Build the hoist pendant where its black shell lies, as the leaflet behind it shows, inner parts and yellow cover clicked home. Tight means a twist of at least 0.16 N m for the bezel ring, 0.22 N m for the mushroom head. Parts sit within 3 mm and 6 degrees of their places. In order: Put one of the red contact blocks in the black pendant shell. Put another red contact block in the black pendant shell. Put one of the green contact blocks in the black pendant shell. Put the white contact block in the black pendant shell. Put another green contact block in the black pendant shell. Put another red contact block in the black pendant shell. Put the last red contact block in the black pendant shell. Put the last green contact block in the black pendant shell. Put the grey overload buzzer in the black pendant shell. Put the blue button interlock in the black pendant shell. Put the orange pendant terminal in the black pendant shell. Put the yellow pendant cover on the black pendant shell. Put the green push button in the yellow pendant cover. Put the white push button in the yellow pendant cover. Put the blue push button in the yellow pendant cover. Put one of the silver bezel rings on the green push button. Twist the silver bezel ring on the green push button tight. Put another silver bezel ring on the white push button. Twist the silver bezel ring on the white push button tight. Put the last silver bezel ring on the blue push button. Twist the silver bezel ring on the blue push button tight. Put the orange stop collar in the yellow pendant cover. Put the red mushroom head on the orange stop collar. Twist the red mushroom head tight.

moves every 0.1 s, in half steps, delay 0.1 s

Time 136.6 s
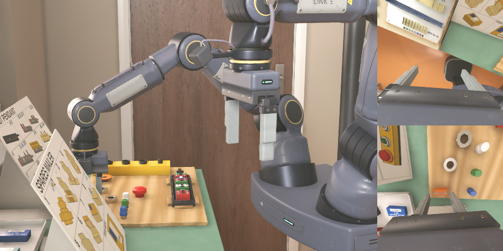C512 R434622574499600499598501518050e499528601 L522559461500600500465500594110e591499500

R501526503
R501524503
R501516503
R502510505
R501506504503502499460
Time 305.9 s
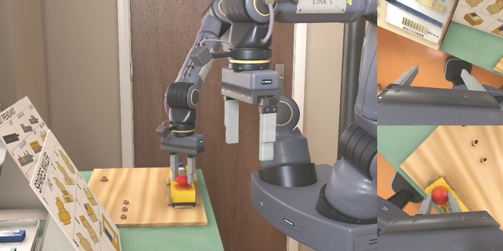C512 R494616603500600500413500550038e522507656 L522559461500600500465500594110e591500500

R502498501500616500500
R502498501500616500500
R502498501500618500500e505494487
R502498501500618500500
R502498501500620500500
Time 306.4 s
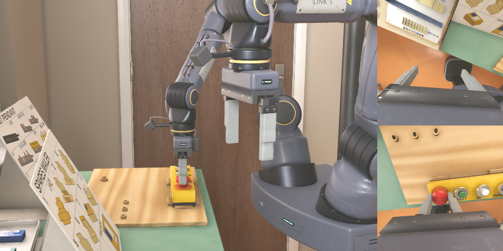C512 R494617603500600500509500600038e525504652 L522559461500600500465500594110e591500500

R503498499500620500500
R503498499500616500500
R503498499500604500500
R503498499500584500500
R503498499500564500500
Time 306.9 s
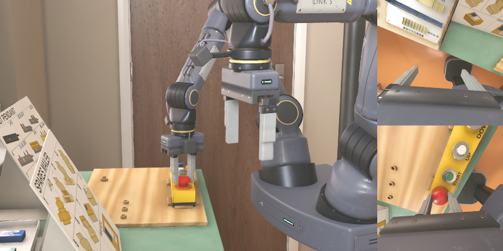C512 R494617604500600500590500544038e527502648 L522559461500600500465500594110e591500500

R503498499500548500500
R503498499500532500500e496502501
R501498498500520500500
R501498498500510500500
hold
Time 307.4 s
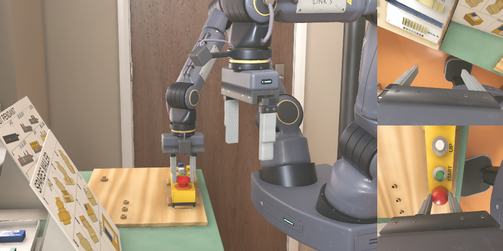C512 R494617604500600500599500513038e527501647 L522559461500600500465500594110e591499500

hold
R502498501500500500500
hold
hold
hold
R502498501500500500510
R502498501500500500509
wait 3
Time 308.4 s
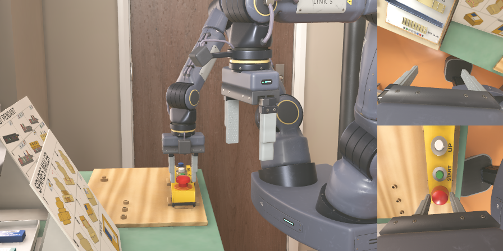C512 R494617604500600500599500512047e527501647 L522559461500600500465500594110e591499500

R500492500
R501480498
R504458501500494500500
R506438506500482500515
R509422510500464500500
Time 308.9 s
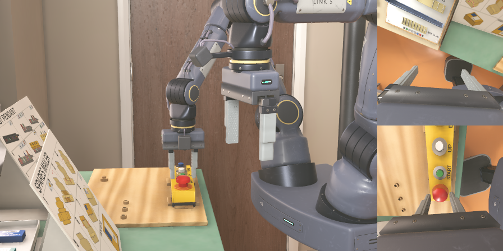C512 R494612603500600500599500514047e531500648 L522559461500600500465500594110e591499500

R512416513500450500523
R516420516500434500500
R519434519501422498500
R518454521501416498500
R518472521500414500500
